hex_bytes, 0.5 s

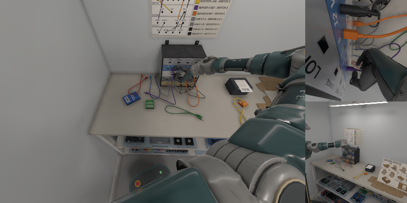R 130 459 560, -84 8 54, 0 99 -14, 9, tips 18 30 107, 18 64 107, 6 43 74, -10 41 66, -22 40 58. Base. Camera 632, 0 82 57, 100 0 0

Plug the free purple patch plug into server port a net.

7A881071A800800800E9D8008008008008008008008008008008008008047F2813800800800
